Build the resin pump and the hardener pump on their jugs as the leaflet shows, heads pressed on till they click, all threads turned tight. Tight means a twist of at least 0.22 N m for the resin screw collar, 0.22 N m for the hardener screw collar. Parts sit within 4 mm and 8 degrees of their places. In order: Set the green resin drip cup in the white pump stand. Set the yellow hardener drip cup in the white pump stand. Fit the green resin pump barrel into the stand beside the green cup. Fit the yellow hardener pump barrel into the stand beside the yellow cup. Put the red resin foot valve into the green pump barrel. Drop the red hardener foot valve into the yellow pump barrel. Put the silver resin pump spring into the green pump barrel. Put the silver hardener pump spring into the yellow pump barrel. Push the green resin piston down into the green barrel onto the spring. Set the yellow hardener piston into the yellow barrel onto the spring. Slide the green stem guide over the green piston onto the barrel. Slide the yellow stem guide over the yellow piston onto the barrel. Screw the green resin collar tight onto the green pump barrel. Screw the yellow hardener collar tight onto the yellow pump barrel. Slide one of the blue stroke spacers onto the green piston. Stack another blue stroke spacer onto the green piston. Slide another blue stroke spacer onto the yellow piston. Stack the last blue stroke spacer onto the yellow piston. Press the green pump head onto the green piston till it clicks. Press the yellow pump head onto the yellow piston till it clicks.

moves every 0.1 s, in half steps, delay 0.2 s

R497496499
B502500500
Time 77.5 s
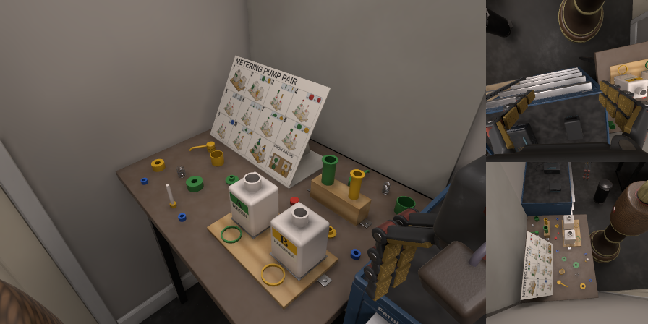C536 R542575278500600500452500588132e468431269

B508501500
B517503500
B525504500
B531505500
B535506500
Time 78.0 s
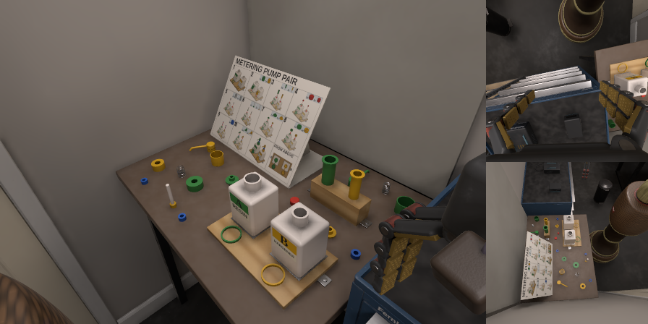C536 R546575281500600500452500588132e473432273

B537506500
B537506500
B534505501
B529505501
B522504500
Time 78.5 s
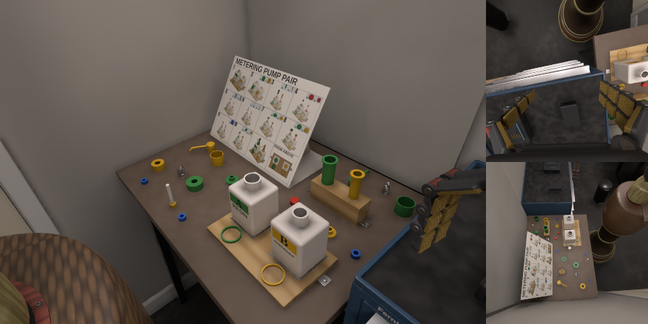C536 R561575293500600500452500588132e486431284

B514502500
hold
hold
hold
R500498500
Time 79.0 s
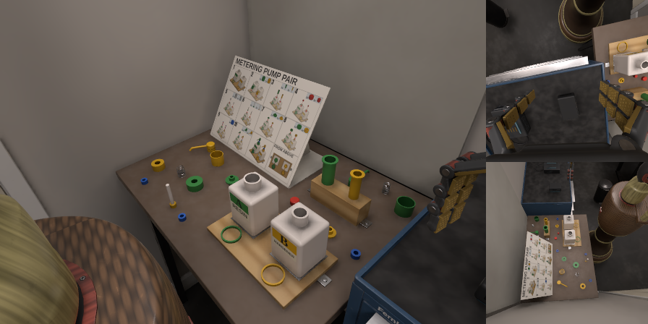C536 R565575297500600500452500588132e491431288

hold
hold
hold
hold
hold
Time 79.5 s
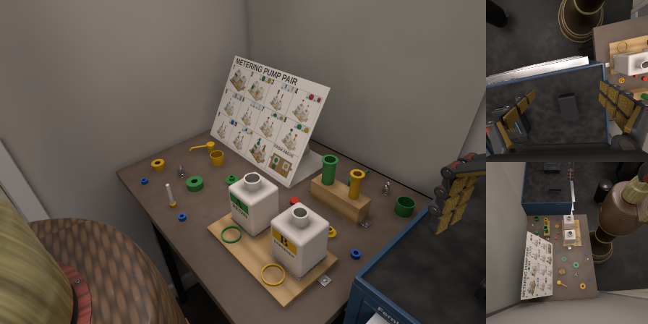C536 R566575297500600500452500588132e492431288

R493504519500500500460
R489514542500498500460
R486524572500496500460
R485530592
R486534606502496499500
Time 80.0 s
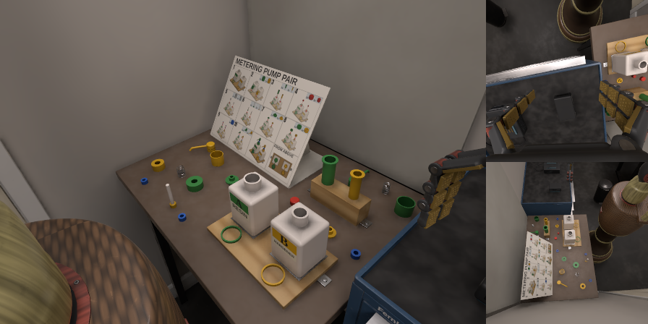C536 R564578304500600500451500587132e493433291

R489538606502496499460
R496538606502494499460
R502540605503494501460
R511540604503494501460
R517540603503494501467
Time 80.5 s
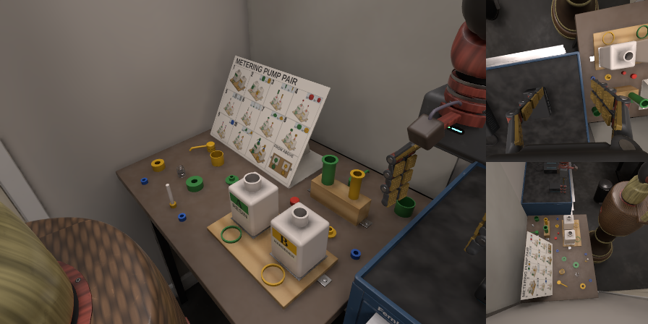C536 R563588331500600499448501585094e498440306

R524540603502494499500
R531540601503494498500
R538540599503494498500
R544540595
R550542591502496499500
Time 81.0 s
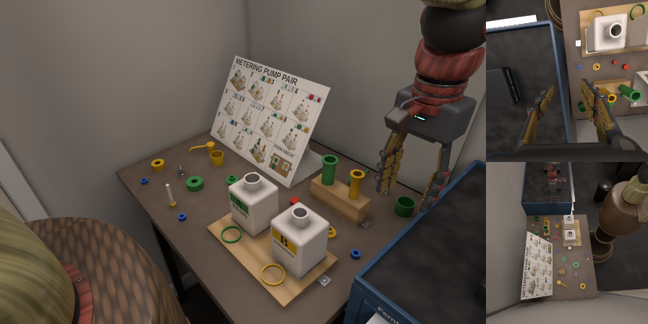C536 R570599357500600499443501582061e507453321

R555544588502494499500
R561548582
R562552577503496498500
R564560568503496498500
R563566562503496498500
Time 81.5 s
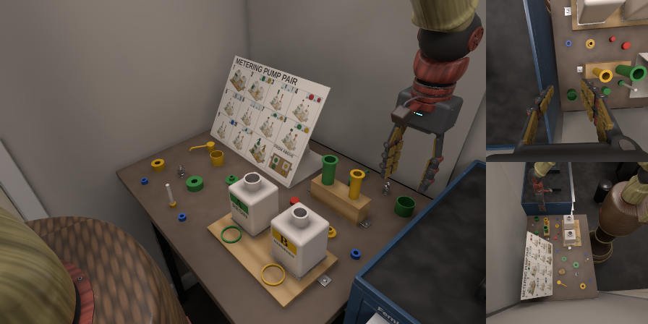C536 R584612379500600499440501580061e517473335

R554576551502496499500
R543578539
R527566521
R513546506
R505520497
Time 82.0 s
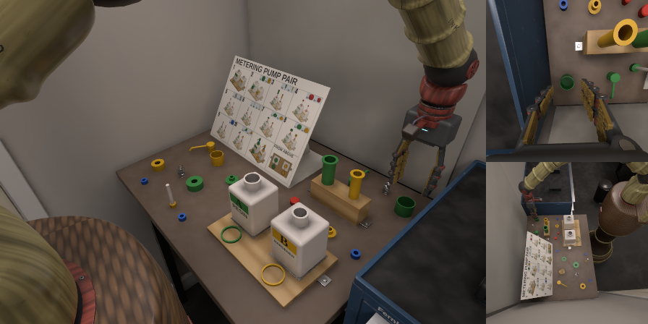C536 R596631392499600499438500579061e525499343

R501504494
hold
hold
hold
hold
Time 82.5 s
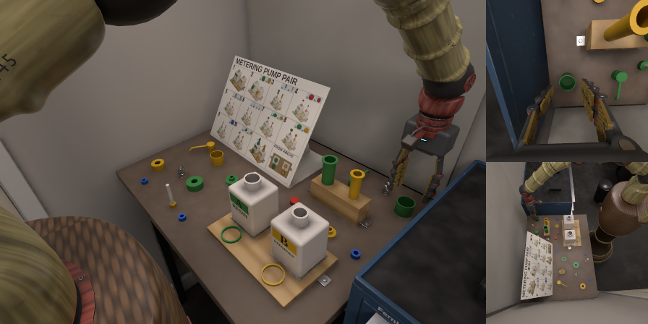C536 R596634392500600500438500579061e526501343

hold
R498492494
hold
hold
R498496497
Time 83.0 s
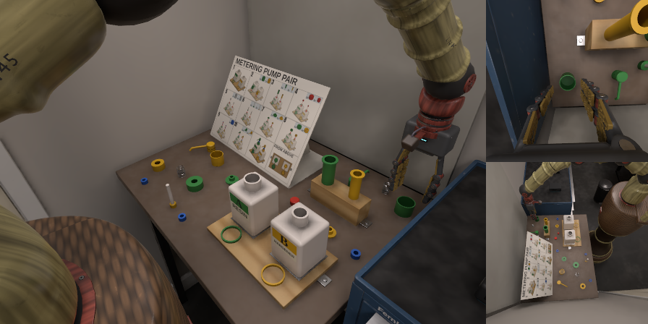C536 R597633392500600500438500579061e526501343

hold
hold
R493514497
R491532496
R491542496
R499536498502500499478
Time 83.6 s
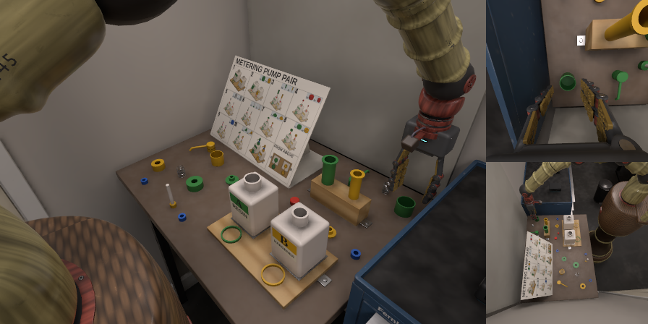C536 R596637392500600500438500579061e526503343

R499530498
R497528495
R498514497
hold
hold
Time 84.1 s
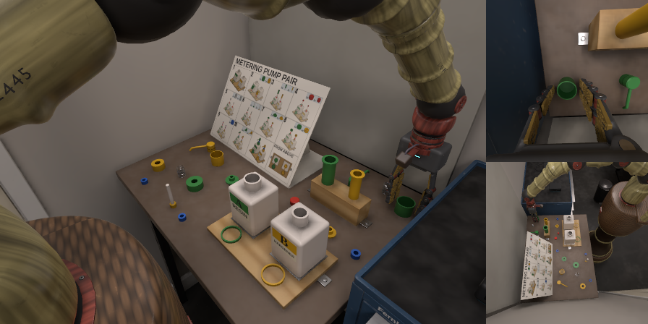C536 R595645392500600500438500579050e527509344

hold
hold
R499496498500500500496
hold
hold
hold
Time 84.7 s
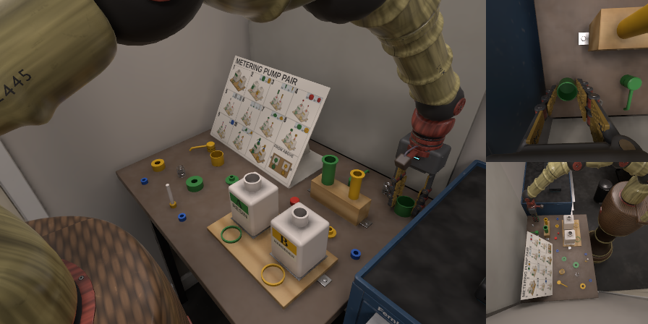C536 R595645392500600500438500579041e527509344

R498472497
R497448495
R496414493
R489400486
R484386479
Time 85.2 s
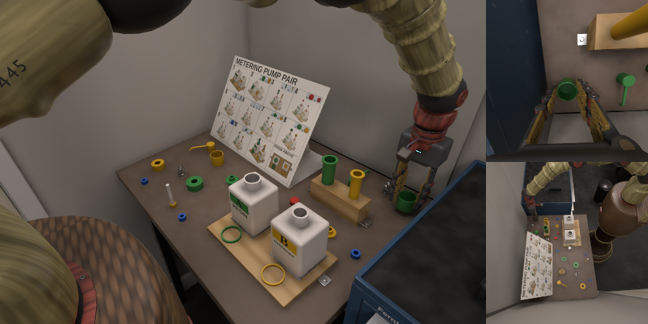C536 R595637391501600500438500579041e526502343

R477386472
R468390464
R461394456499498503500
R449402449499496503500
R442410445498496501500
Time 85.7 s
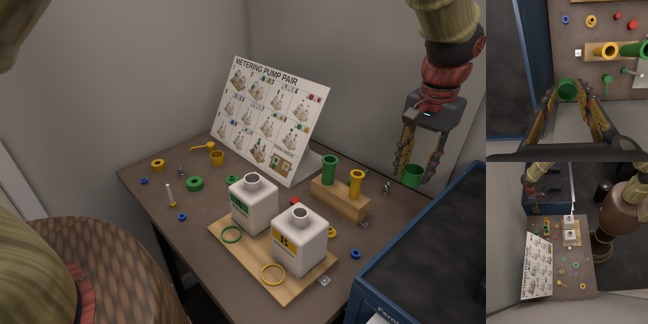C536 R589610385501600501438500578041e518475336

R432420441498496501500
R426428438498494501500
R417436439
R412444442498494504500
R403452447498494504500
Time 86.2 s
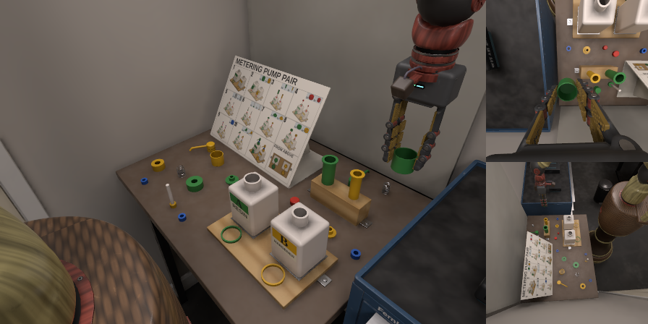C536 R572591371502600501435500576041e504452326

R397460453
R393466461498496501500
R388472469498494501500
R386480480499494503500
R382488489499494503500
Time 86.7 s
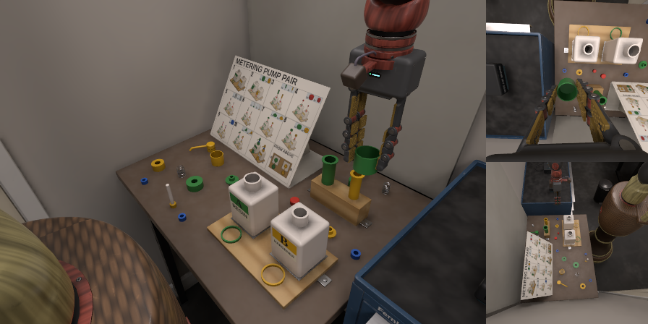C536 R547582361501600500432501573041e487436317

R382496501499494503500
R383504510
R390516520501496502500
R394528527501496502500
R400542532499494503500
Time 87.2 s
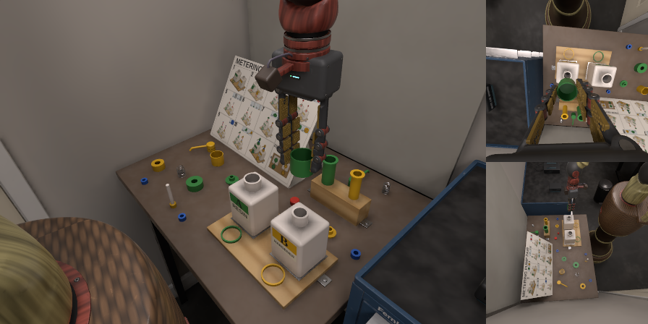C536 R518582362501600500429501570041e471430315

R407552537
R415568537501496502500
R425578535
R436590531
R449596528
